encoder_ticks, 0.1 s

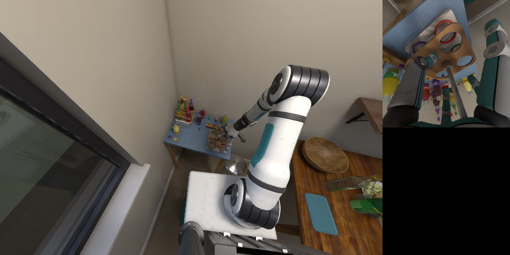R joints 12 41 118 48 34 -141, 501 11 127, 3 41 -91, 7 91 41, 95, tips 0 -42 154, 102 -33 138, 36 50 151, -37 51 151, -102 -33 138. Torso joints 862. Base. Camera 13 194 945, 55 6 -83, 10 -99 0
2186,2512,3394,2589,2432,446,95,0,-42,154,102,-33,138,36,50,151,-37,51,151,-102,-33,138,862,0,0,2048

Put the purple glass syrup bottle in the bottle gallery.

2186,2512,3394,2589,2432,447,158,0,-88,147,86,-27,147,52,71,147,-52,72,147,-86,-28,146,862,0,0,2048
